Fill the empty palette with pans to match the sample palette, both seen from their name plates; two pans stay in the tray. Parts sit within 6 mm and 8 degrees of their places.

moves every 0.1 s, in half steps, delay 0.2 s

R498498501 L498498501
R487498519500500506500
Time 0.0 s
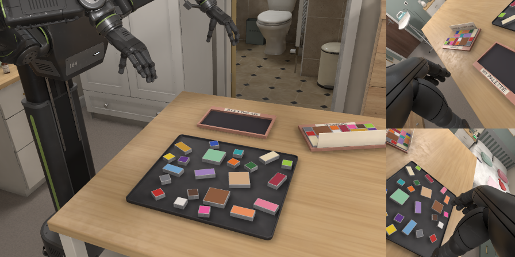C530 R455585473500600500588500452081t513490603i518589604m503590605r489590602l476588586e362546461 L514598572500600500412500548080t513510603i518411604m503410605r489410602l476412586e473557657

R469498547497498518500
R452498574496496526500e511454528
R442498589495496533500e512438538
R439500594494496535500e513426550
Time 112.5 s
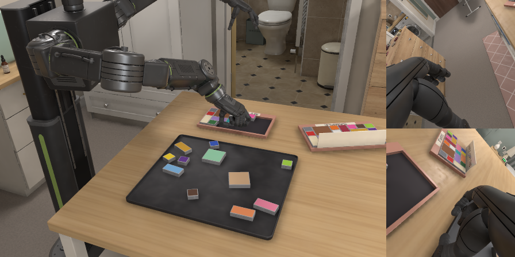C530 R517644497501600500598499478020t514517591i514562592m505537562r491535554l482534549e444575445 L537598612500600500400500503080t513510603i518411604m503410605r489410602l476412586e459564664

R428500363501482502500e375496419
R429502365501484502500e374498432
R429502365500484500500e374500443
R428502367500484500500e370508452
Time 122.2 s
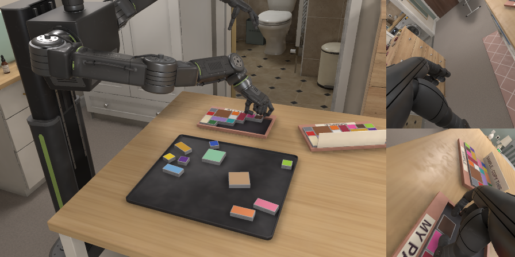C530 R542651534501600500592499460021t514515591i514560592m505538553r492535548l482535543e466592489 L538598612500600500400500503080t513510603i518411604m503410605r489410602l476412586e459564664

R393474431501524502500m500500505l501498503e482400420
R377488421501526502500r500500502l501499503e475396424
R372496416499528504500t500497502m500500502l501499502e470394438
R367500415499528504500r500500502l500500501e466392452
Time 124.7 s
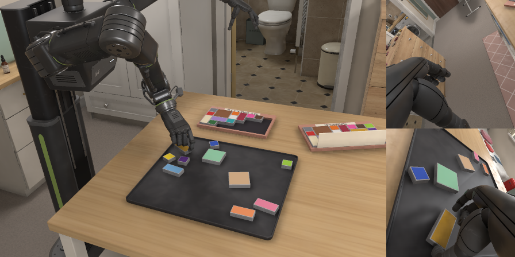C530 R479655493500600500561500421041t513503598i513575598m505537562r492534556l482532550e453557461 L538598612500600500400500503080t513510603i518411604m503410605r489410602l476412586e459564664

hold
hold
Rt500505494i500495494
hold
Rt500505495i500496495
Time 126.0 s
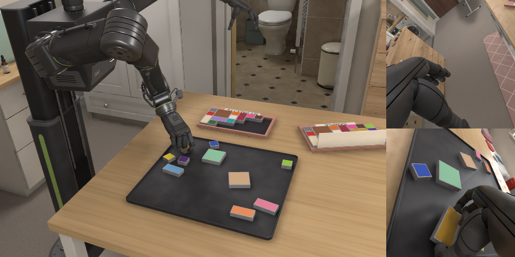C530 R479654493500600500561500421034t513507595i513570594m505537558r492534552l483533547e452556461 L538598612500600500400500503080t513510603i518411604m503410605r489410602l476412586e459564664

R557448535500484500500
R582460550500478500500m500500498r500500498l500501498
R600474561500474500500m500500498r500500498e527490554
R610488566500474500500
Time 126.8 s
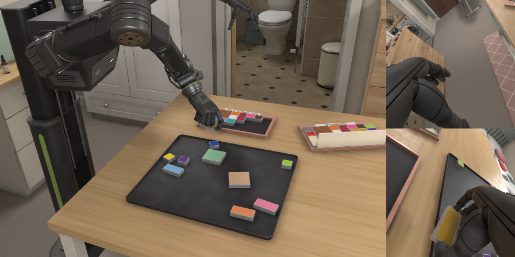C530 R505645509499600499576500435034t513507595i513570594m505537553r492534549l482534544e457554472 L538598612500600501400500503080t513510603i518411604m503410605r489410602l476412586e459564664

R616500571501474497500e537576545
R613502568501474497500r500501499e533570553
R608504565501474497500e529564560
R590514554501474497500e523562554
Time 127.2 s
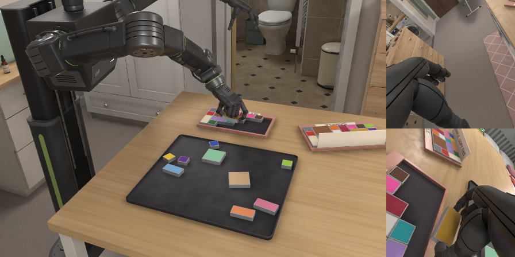C530 R523645520499600500585501447034t513507595i513570594m505538553r491535548l482535543e463565478 L537598612500600501400500503080t513510603i518411604m503410605r489410602l476412586e459564664

R567526540501478497500e517564541
R541528525501484497500e512560526
R523522512501490497500
hold
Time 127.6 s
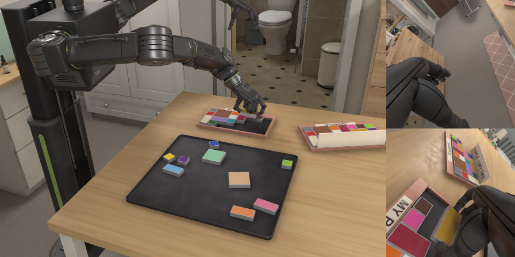C530 R536648528499600500591501458034t513507595i513570594m505538553r491535547l482535543e466574486 L538598612500600501400500503080t513510603i518411604m503410605r489410602l476412586e459564664

hold
hold
R497500499
hold
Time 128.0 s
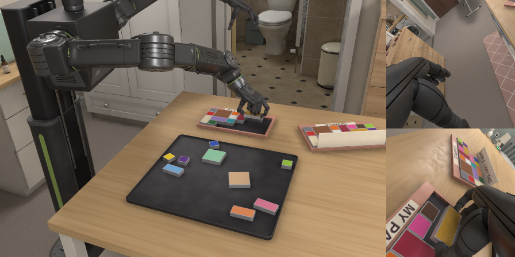C530 R537649528500600500592500460034t513507595i513570594m505538553r491535547l482535543e466577486 L537598612500600500400500503080t513510603i518411604m503410605r489410602l476412586e459564664

hold
hold
R496498499
hold
hold
R497498497
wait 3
R497508499
R499518498
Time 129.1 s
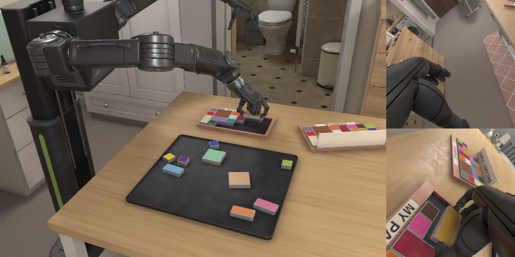C530 R537649528500600500592500460034t513507595i513570594m505538553r491535547l482535543e466577486 L538598612500600500400500503080t513510603i518411604m503410605r489410602l476412586e459564664

R499522498
R497520499
R497512503
R496508508
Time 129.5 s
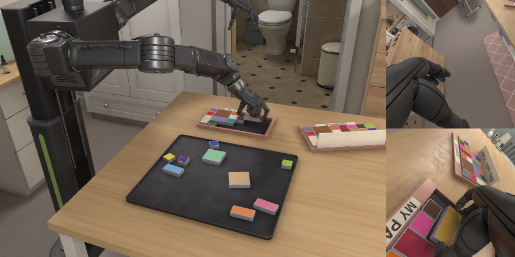C530 R537652528500600500592500460034t513507595i513570594m505538553r491535547l482535543e466579486 L538598612500600500400500503080t513510603i518411604m503410605r489410602l476412586e459564664

R496504508
Rt500506500i501494499r500501499
R497494503t500502500i500498500r500501500
R498490501t500499501i500500501r500499500
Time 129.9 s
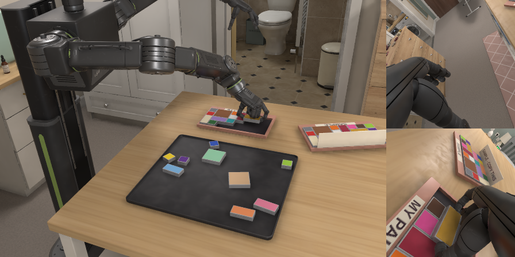C530 R537653529500600500592500460034t513507595i513571594m505538553r491535547l482535543e467580487 L537598612500600500400500503080t513510603i518411604m503410605r489410602l476412586e459564664

Rt501498502i500501502r500499500
Rt500498503i500501503
R497496499t500499503i500502503
Rt500499502
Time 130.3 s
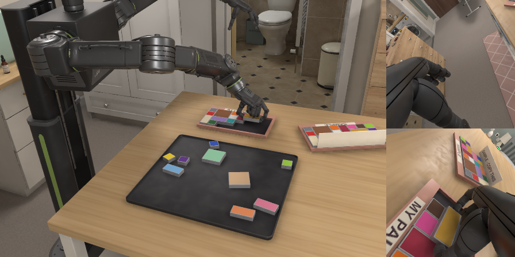C530 R537652530500600500592500460038t513505597i513573596m505538553r492535547l482535543e467579487 L538598612500600500400500503080t513510603i518411604m503410605r489410602l476412586e459564664

Rt500499501i500502502m500499504r500500503l500499503
Rt500499500i500502501m500499506r500499503
Rt500499500m500499506r500499506l501498503
R499498496m500500505l500499504
R501498496
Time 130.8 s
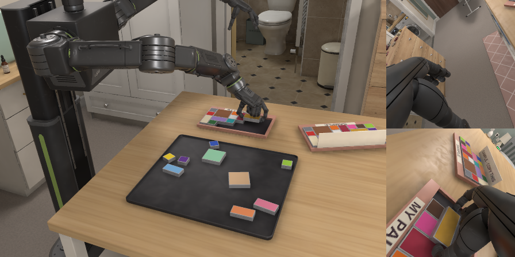C530 R537652530500600500592500460040t513504599i513575599m505537558r492534550l482534546e467579487 L537598612500600500400500503080t513510603i518411604m503410605r489410602l476412586e459564664

Rm500500502r500500502
hold
Rm500500501r500500501l501500501
Rr500500501
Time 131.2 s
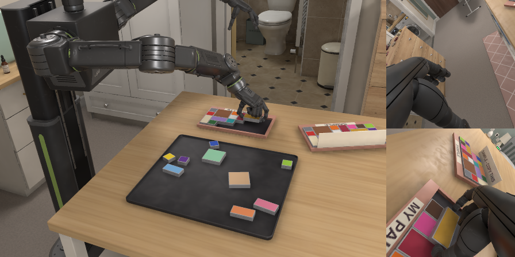C530 R537652529500600500592500460040t513503599i513576599m505537561r492534554l482533549e467579487 L537598612500600500400500503080t513510603i518411604m503410605r489410602l476412586e459564664

hold
Rt500499500
hold
R496500501
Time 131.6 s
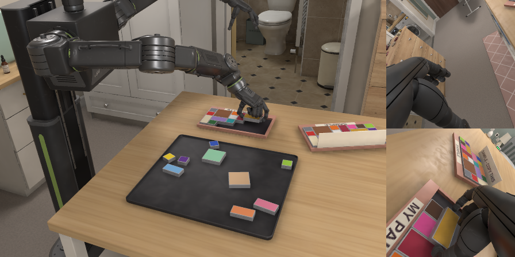C530 R537652529500600500592500460041t513503599i513576599m505537562r492534555l482533550e467579487 L537598612500600500400500503080t513510603i518411604m503410605r489410602l476412586e459564664

R494502502499500498500t499502497i500498497
Rt499505494i500495494
Ri500496494
Rt500504495i500496495
Rt500501502i500498501
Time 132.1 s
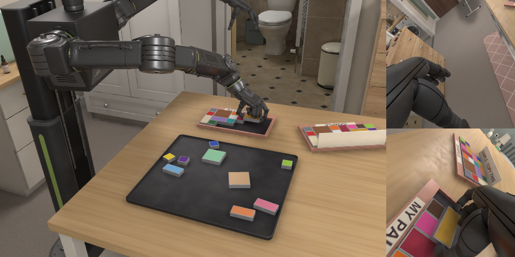C530 R537652530500600500592500460035t512506594i513572594m505537562r492534555l482533550e467579487 L538598612500600500400500503080t513510603i518411604m503410605r489410602l476412586e459564664

Rt500503503i500495502m500500499r500500498l500500499
Rt500507503i501492502m500500497l500500498
Ri501492500r500500497
Rt501508499m500500497l501500498
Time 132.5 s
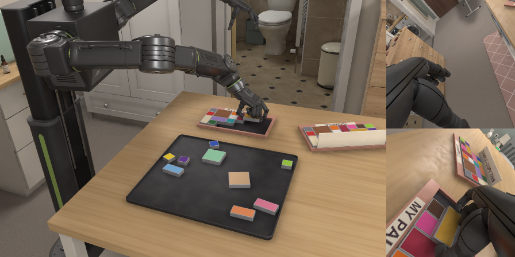C530 R537652530500600500592500460034t512507595i513571595m505537561r492534554l482533549e467579487 L537598612500600500400500503080t513510603i518411604m503410605r489410602l476412586e459564664

Ri501493498m500500497r500500498l501500498
Rr500500498
Rm500500497r500500498l500500498
hold
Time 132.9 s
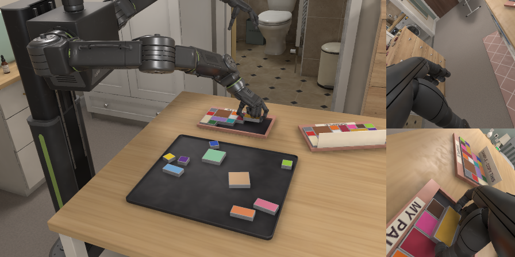C530 R537652530500600500592500460034t513507595i513570595m505537557r492533552l483533547e467579487 L538598612500600500400500503080t513510603i518411604m503410605r489410602l476412586e459564664

Rm500500498r500500498l500500498
Rm500500498r500500498
hold
R500496494
R501496491500498500500m500501499r500501499l500501499
R501500491
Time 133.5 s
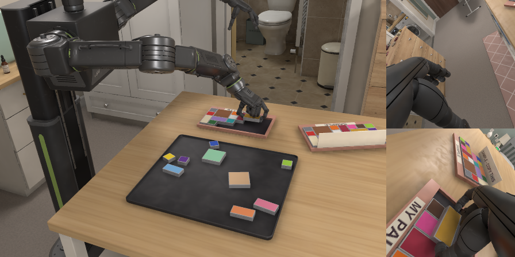C530 R537652530500600500592500460034t513507595i513571594m505537554r492533549l482533544e467579487 L538598612500600500400500503080t513510603i518411604m503410605r489410602l476412586e459564664

R498506494
R497508499
R495506504i500493499r499501499l500501499
hold
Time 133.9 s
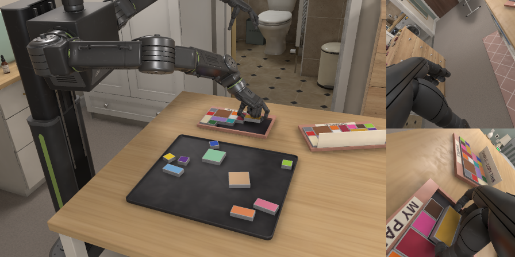C530 R537653529500600500592500461034t513507595i513571594m505538553r492534548l482534543e466579487 L537598612500600500400500503080t513510603i518411604m503410605r489410602l476412586e459564664

R497502503t500505500i500495500r500501500
Rt500502500i500498500r501500500l500499500
R497498499t501499501i501500501r501499501
R497496497t501498503i501501502l500499501
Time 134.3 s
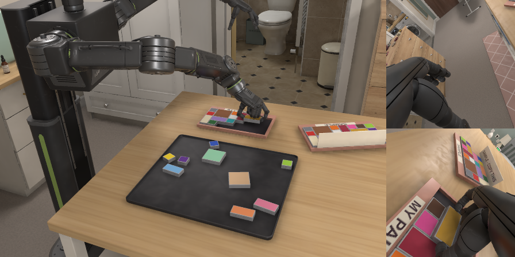C530 R537653529500600500592500461034t512507595i512571595m505538553r492535547l482534543e467580487 L537598612500600500400500503080t513510603i518411604m503410605r489410602l476412586e459564664

R497494497t501497504i501501503
Rt499498504i500501503
hold
Rt499497502
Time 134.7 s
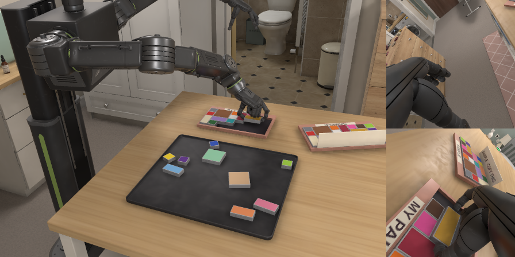C530 R537652529500600500592500461037t513506598i513574598m505538553r492534548l482533544e467579487 L537598612500600500400500503080t513510603i518411604m503410605r489410602l476412586e459564664

Rt499496501
hold
Rt499495500
R497502499
R497494499
R499482496t499496500
